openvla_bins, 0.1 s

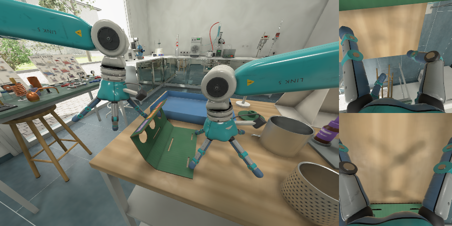R 153 120 345, 20 88 44, -86 37 -34, 126, tips 0 -105 99, 104 0 100, 0 104 100, -102 0 103. L -169 23 350, -18 89 42, 40 45 -79, 66, tips 0 40 120, 95 0 110, 0 -40 120, -96 0 109. Base. Head 13 30. Camera 288, 0 -86 -50

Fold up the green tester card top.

128 130 129 128 128 128 255 128 128 128 128 128 128 128 128 128 128 128 128 130 128 128 128 129 128 134 128 128 128 128 128 128 128 128 128 128 128 128 128 128 128 128 128
